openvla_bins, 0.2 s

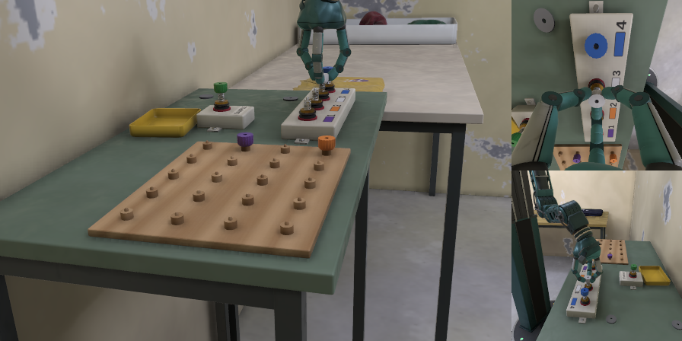R 134 -195 1142, 4 94 34, 69 22 -69, 21, tips 0 -18 152, 15 9 152, -17 10 152. Base. Camera 292, -4 -94 -34

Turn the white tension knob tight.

128 127 128 128 144 134 10 128 128 128 128 128 128 129 127 127 128 128 128
